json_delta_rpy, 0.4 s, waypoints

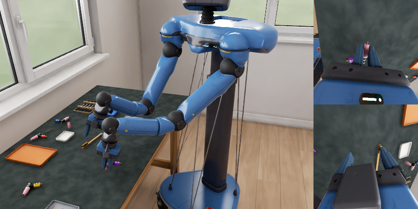R 648 -174 99, 26 -17 -95, 54 -79 29, 83. L 697 35 62, 11 -13 -99, 64 -75 17, 18. Base. Camera 1167 1029 897, -55 -71 -44, -78 62 -3

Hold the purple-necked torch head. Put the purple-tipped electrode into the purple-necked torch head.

{"right": {"position": {"x": 7.0, "y": -46.5, "z": 10.4}, "rotation": {"roll": -0.1, "pitch": 0.1, "yaw": -4.2}, "grip": 1.00}, "left": {"position": {"x": -41.8, "y": -47.0, "z": -25.0}, "rotation": {"roll": 6.7, "pitch": 5.8, "yaw": -7.1}, "grip": 0.00}, "base": {"forward": 0.0, "left": -0.1, "turn_left": 0.0}}
